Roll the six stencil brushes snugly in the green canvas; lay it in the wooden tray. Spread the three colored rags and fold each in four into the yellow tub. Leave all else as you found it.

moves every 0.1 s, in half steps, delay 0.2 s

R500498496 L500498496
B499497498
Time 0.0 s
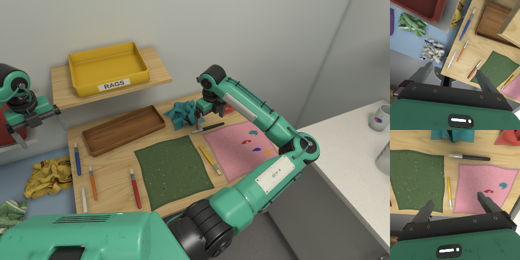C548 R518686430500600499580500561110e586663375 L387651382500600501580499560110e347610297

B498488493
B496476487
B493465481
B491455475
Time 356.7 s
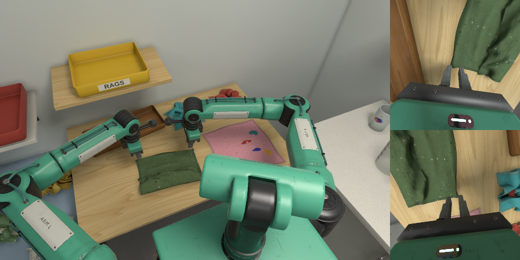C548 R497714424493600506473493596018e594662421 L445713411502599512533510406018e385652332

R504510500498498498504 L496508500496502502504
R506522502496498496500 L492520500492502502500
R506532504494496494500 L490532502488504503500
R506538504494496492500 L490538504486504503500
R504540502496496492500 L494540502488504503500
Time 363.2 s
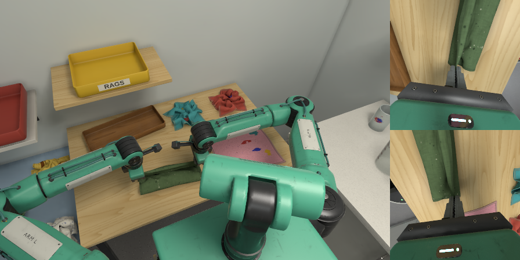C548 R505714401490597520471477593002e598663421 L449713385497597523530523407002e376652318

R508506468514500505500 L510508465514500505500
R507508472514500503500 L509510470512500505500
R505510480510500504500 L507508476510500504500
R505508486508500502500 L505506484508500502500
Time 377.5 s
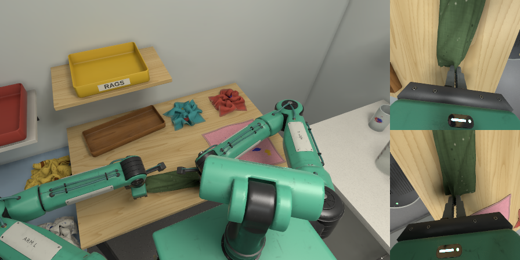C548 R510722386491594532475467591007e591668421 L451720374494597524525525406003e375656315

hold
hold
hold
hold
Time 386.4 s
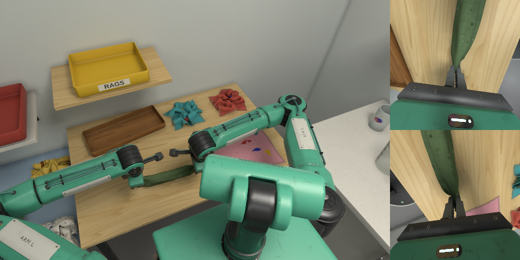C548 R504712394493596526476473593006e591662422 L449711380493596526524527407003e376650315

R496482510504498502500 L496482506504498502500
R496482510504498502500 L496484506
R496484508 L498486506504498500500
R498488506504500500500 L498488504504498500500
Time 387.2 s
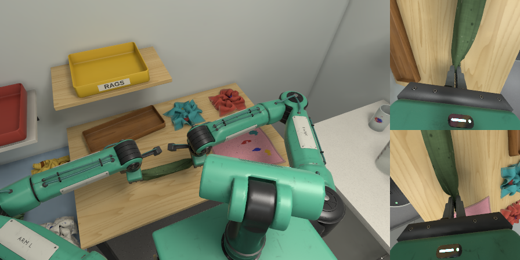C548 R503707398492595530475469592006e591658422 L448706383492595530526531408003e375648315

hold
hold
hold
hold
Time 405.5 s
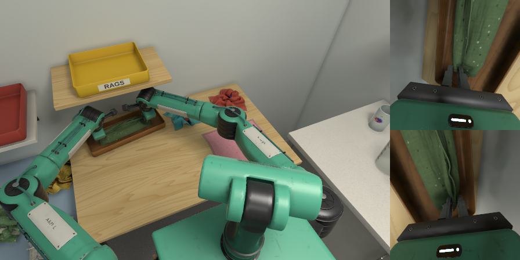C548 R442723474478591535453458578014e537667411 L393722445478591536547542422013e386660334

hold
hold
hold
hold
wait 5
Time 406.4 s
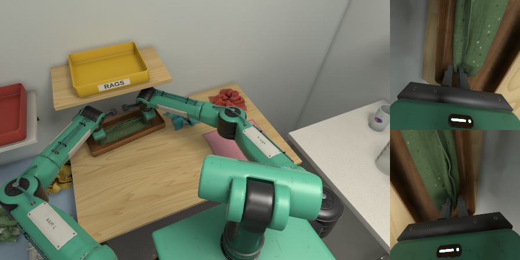C548 R441723474478591536453458578014e537667411 L393722445478591536547542422013e386660334

hold
hold
hold
hold
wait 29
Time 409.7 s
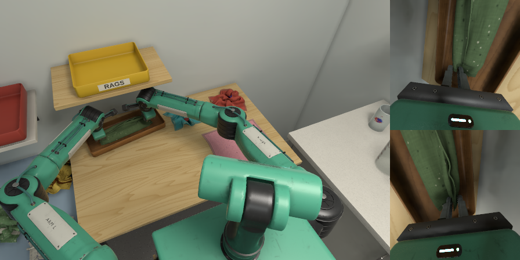C548 R441723474478591535453458578014e537667411 L393722445478591536547542422013e386660334

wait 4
R504496500502500500500 L502494500502500502500
R504490502504500502500 L498490500504500502500
R506484504508500506500 L496484496508498506500
R510478500512500507500 L498478490512498507500e489490487
R512474493516500509500 L503474488514500509500e487488483
R513472489517500511500e543490518 L505472486516500509500e485490481
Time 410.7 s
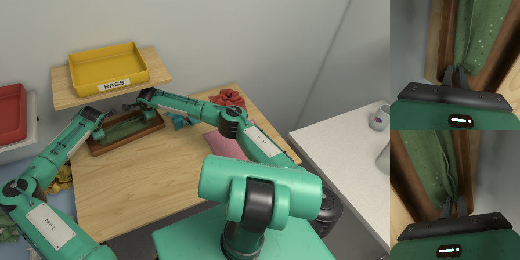C548 R442721474477589538453455576014e539667412 L392721445476589539547545424013e385660332

R513472489514500509500e537488514 L509474486514500509500
R511472489514500509500e535490510 L509474486514500509500
R511478485514498509500e535496510 L509478486514500509500
R513478483514498509500e531494511 L509476484514500509500
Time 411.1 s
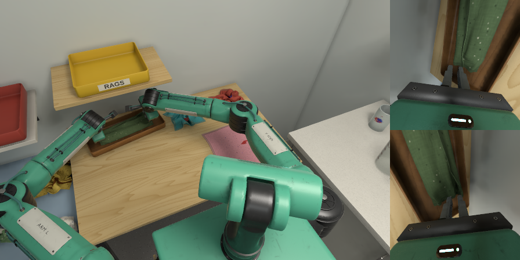C548 R444716473471582549457443570014e549664416 L392715442470582548544557430013e381657327

R513480483512500507500 L511480481512502509500
R513476483508500506500 L511476481508500506500
R513480481504500504500 L511480481506500502500
R513482481504500502500 L513482481504500502500
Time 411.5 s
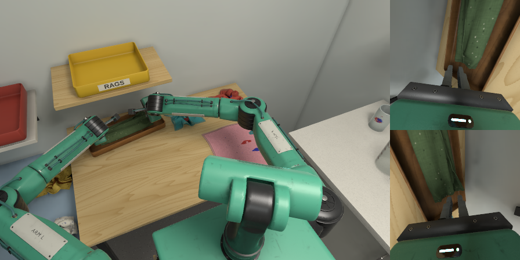C548 R446712470465575557461434563014e556662419 L394711439465575557539567436013e378656322

R513484481504500502500 L513484481502500502500
R513486479502500502500 L515484481502500502500
R513488483502500502500 L513486483502500502500
R509490488502500502500 L511490487502500502500
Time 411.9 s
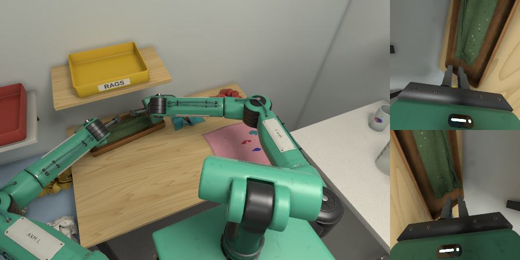C548 R448708466464572559462430561014e561661420 L396707435464572559538569439013e377655318

R505494490 L508494492
hold
hold
hold
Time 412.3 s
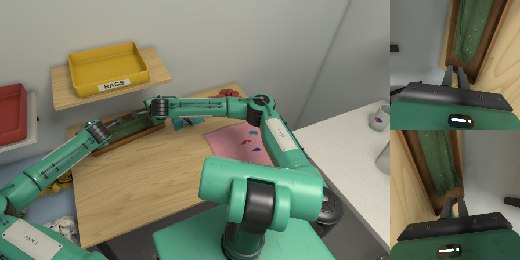C548 R450706463463571560463429560014e563660420 L398706432463571560537571440013e376655317

R504506498498500498518 L504506500498500498518e504500510
R504518498494500496500 L504518502494500496500e507500514
R502528500490500495500 L504528502490500495500
R500534500486500493500 L506532502488500493500
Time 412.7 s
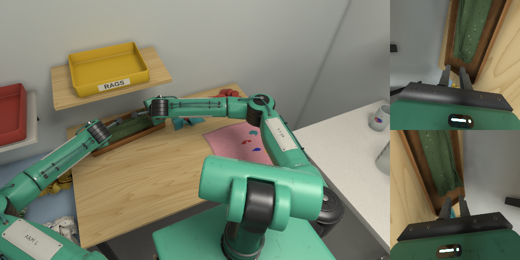C548 R450707463464572559462431561030e563660420 L398707432464572559538569439031e376655317

R500528498484500491500 L504528502483500489500
R504526498481500489500 L504526498481500489500
R504522498481500489500 L504520498481500489500
R502518498484500491500 L504518498483500489500
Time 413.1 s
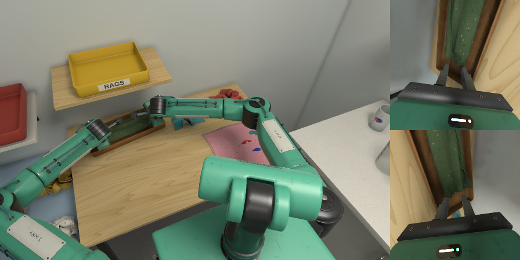C548 R450714463469580551458440568032e560663420 L398714433469580551542560432031e378656320

R504512500488500493500 L502512498488500493500
R504508498492500494500 L502506498492500494500
R504502498496500496500 L502500498
L502498498498500500500
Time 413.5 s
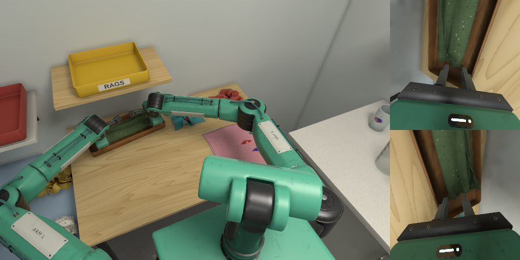C548 R450718463474587541454451574032e555664418 L399718433475587542546549426031e379657323

hold
hold
R502500500496502498500 L502500500496500498500
R502504500492502496500 L502504502492500496500
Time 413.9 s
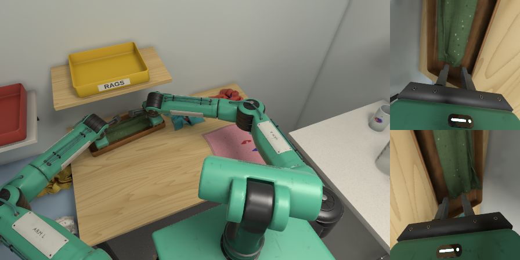C548 R450719463475588540454453575032e554664418 L399718433475588540546547425031e380657324

R502508502488500495500 L504508504490500493500
R502512502486500491500 L504510504486500491500
R502512500486500491500 L502510502484500491500
R502510498486500491500 L502510500486500491500e515502527
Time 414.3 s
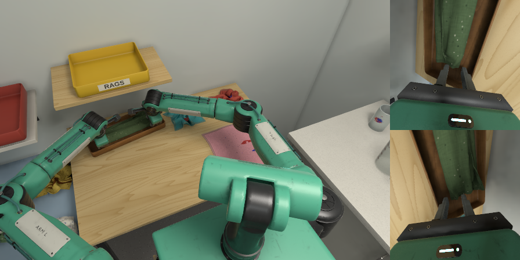C548 R450720464479592534453460578032e552665417 L399720433479592534548540422031e381657326

R502510500484500491500 L502510498486500491500
R502510498484500491500 L502510498484500491500
R504512498486500491500 L502512500486500493500
R504510500488500493500 L502510500488500493500
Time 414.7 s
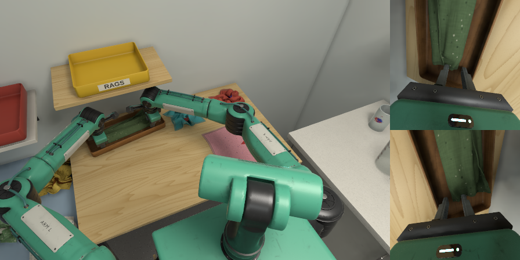C548 R450723464486596523450473582032e545665415 L398722434486596523550527418031e384657330

R504506498490500495500 L504506498490500495500
R504504496494500496500 L504502498492500496500
R504500496496500498500
hold
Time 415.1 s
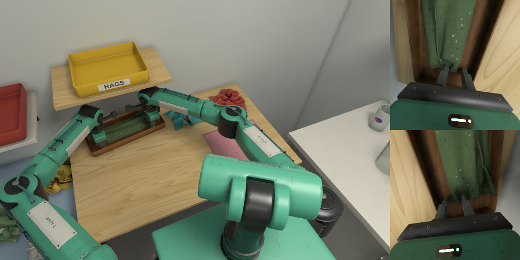C548 R450725464491599514449483584032e538666411 L399725434491599514551517416031e386659334

hold
R502498498
hold
hold
hold
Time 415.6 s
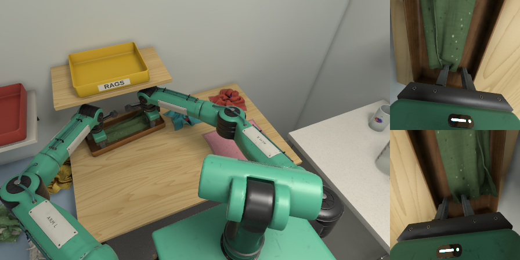C548 R450725464491599513449485584032e536667411 L399725434491599513551516416031e387659335

R504500498 L502498498
L502500498
R504500498
R504500498 L502500500
R504500498 L502500500
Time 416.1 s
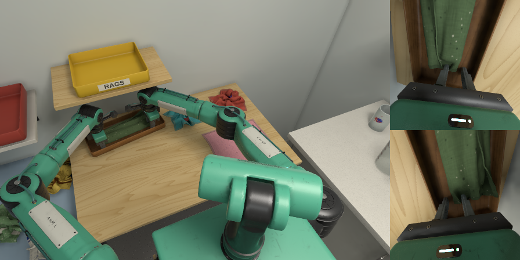C548 R450726464491599513449485584032e536667411 L399725434491599513551516416031e387659335

R504500498
L504500498
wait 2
R502500500502500500497 L502500500500500500497
R502500502 L502500502
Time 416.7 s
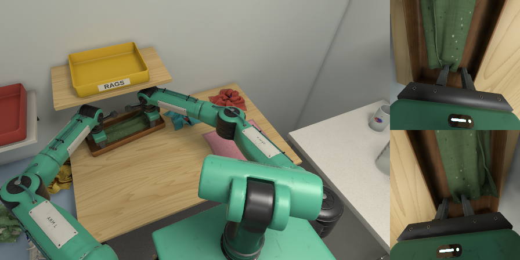C548 R450726464491599513449485584032e536667411 L398725434491599513552516416031e387660335

R500500502500500500500 L500498502500500500497
R500500502500500500497 L500500504
R500500502 L500498502500500500497
R502500502500500500497 L502498502
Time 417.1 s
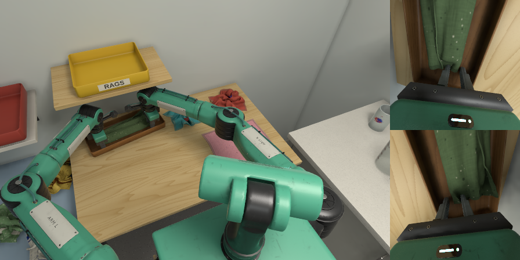C548 R449726465492599513449485584026e535667410 L398726434492599513551516416025e387660335

R502500502 L500498502500500500497
R502498502500502502497 L500498502
R500498502 L500498502500500500497
R502498502502500500497 L502498502
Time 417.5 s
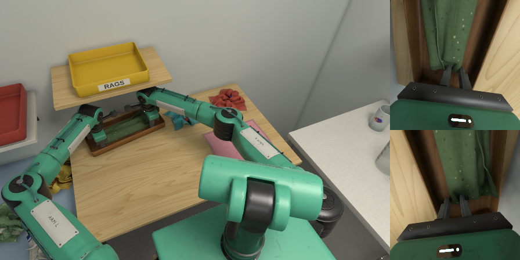C548 R449726465492599513449485584021e533667409 L398726435492599513551515416019e388660336

R502498500 L502498502500500500497
R502498500500500500497 L500498502
R500498502 L500498502500500502497
R500498502500500500497 L500498502
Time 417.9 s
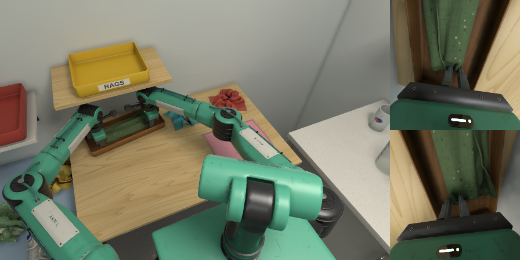C548 R449726466492599513449485585015e533667409 L398726436492599513551515416013e388660336

L502498502500500500497
R504498500500500502497 L502498502
L502498500500500500497
R504498498500500500497
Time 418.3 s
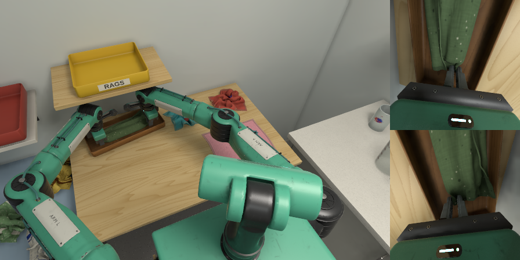C548 R448726467492599513449485585009e530667408 L397725437492599513551515416006e389660337

hold
L502500498
hold
L502500498500500500507
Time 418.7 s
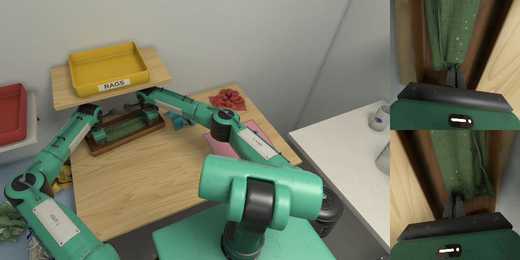C548 R448726467492599513449485585007e530667408 L397725437492599513551515416003e389660337

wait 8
R506498496 L502498498500500502490
hold
hold
hold
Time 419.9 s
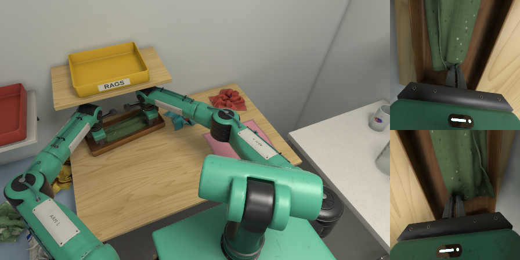C548 R448726467492599513449485585007e531667408 L397725437492599513551516416003e389660337

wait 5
R504494500504500502500 L502496500502500502500
R502490500506500504500 L500492500506500504500
R502486502510500505500 L500488500508500506500
R502486502512498507500 L498486500512500507500
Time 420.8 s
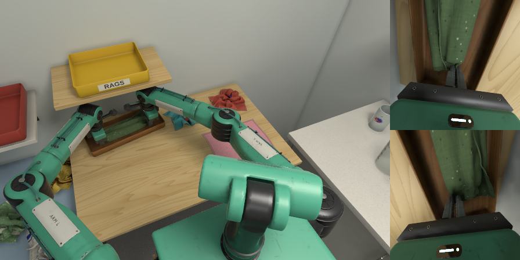C548 R448726467491599514449484584007e532667408 L397725437491599514551517416003e389660337

R502486504512498507500 L498486502514500507500
R502486502514500509500 L500486504514500507500
R500486502514500509500 L498486504514500509500
R500488504514500509500 L500486504514500509500
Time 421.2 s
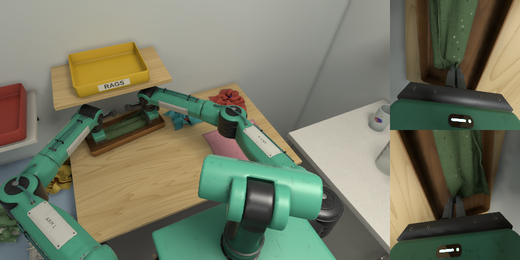C548 R448724468487597522449475582006e538666412 L397723437487597522550526418003e386659334

R498486504514500509500 L500486504512500509500
R498486504514500509500 L498488504512500509500
R498486506512500509500 L498488506514500507500
R498488506512500507500 L496488506514500507500
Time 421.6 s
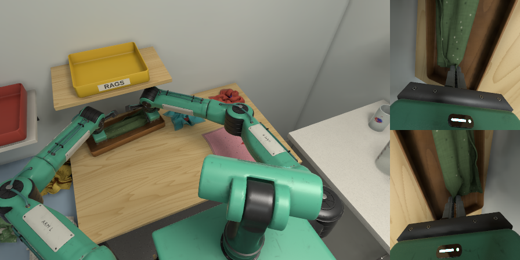C548 R447721469480593532452462579006e544666415 L396721438480593532548537421003e384658331

R498486506512500507500 L496486506512500509500
R498486506512500509500 L496486508512500509500
R498486508512500509500e508496504 L498488508512500507500e502494500
R498488508512500507500 L498488508512500505500e500498502
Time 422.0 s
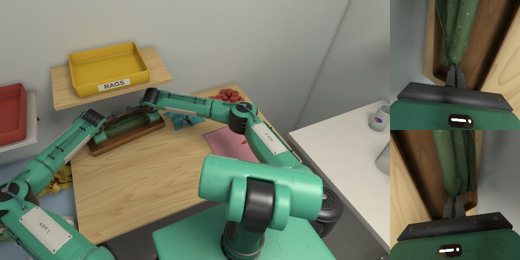C548 R446719470475588541454452575006e548666416 L395719440475588541546548425003e383658328

R496488508510500505500 L496488508510500505500e502498504
R494490508508500506500 L496488508508500506500e502504504
R496492508506500504500 L496490508506500506500e504506508
R498492506506500504500 L496492506506500504500e502504504
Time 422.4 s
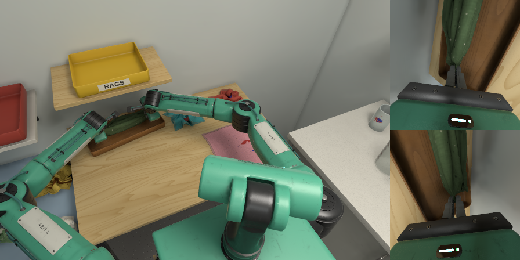C548 R445717472470582548457443570006e550664417 L394717442471583548544556430003e382657327

R498492504506500504500 L498492506506500504500
R500494502 L500494504
R502496502502500502500 L502496502502500502500
L502496500
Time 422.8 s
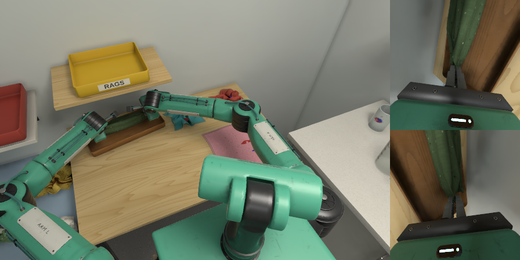C548 R444716474468579552459439568006e550664417 L392715444469580552542560432003e382657327

hold
hold
hold
hold
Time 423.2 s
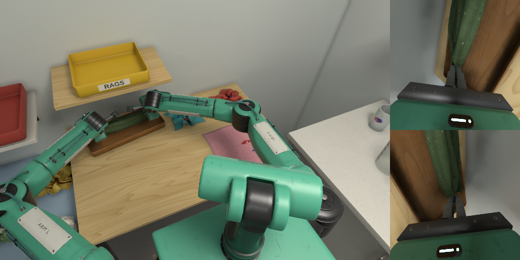C548 R444715475467578553459438567006e550664417 L392715444468579552541561433003e382657327

R502498500
hold
hold
R502496498
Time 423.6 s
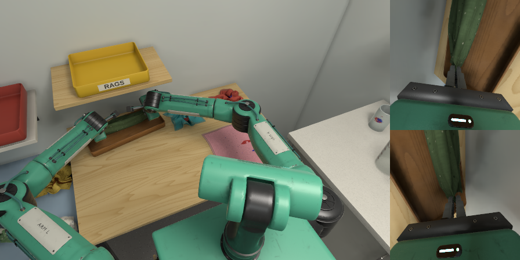C548 R444715475468578553459438567006e550664417 L392715444468579552542561433003e382657327

hold
hold
R502496500 L502494502
R500492504502500502500 L498490504502500502500
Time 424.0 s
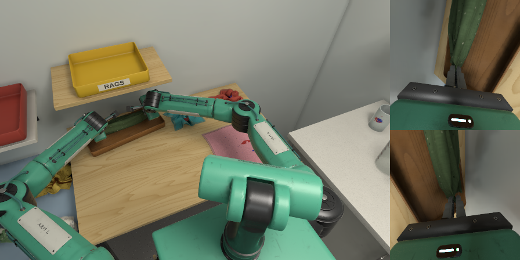C548 R443715475468578553459438567006e550664417 L392715444468579552542561433003e382657327

R498488506506500502500 L496486506506500504500
R498488506506500504500 L496486506508500506500
R500492500504500504500 L500490500506500506500
R508498494 L506498494
